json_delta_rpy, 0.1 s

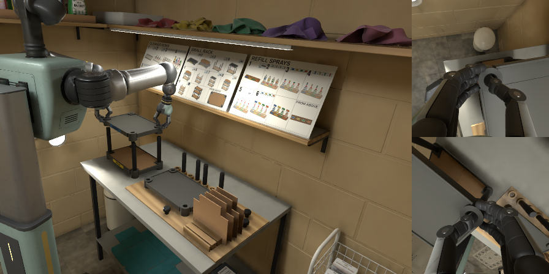R 677 -139 1063, 0 21 -98, 31 -93 -20, 6, tips 0 -11 144, 23 1 144, 0 12 147, -23 3 145. L 626 241 1055, 26 16 -95, 79 -60 12, 5, tips 0 14 144, 23 1 144, 0 -9 146, -23 -7 146. Base. Camera -656 -938 1619, 87 33 -37, 38 -92 6

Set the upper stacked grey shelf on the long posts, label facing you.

{"right": {"position": {"x": -0.3, "y": 0.4, "z": 0.6}, "grip": 0.00}, "left": {"grip": 0.00}}
